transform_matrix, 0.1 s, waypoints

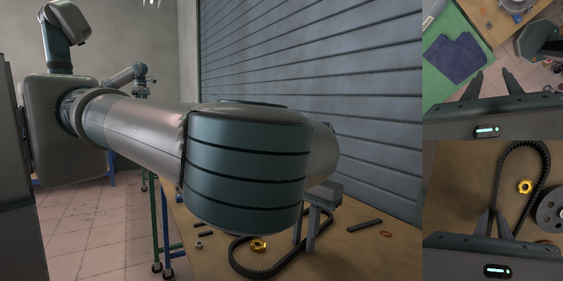R 401 -595 835, 0 0 -100, 6 100 0, 23. L 487 380 1065, 0 0 -100, -80 -60 0, 56. Base. Camera -73 -775 1188, 67 71 -21, 73 -69 -1
right matrix: -0.998 0.060 -0.002 0.401 0.060 0.998 0.001 -0.595 0.002 0.001 -1.000 0.835; gripper: 0.023
left matrix: 0.598 -0.802 0.001 0.487 -0.802 -0.598 0.001 0.380 -0.001 -0.002 -1.000 1.065; gripper: 0.056
base: 0.000 0.000 0.000

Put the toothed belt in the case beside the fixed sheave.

right matrix: -0.998 0.061 -0.002 0.401 0.061 0.998 0.001 -0.596 0.002 0.001 -1.000 0.835; gripper: 0.000
left matrix: 0.598 -0.802 0.001 0.487 -0.802 -0.598 0.002 0.380 -0.001 -0.002 -1.000 1.066
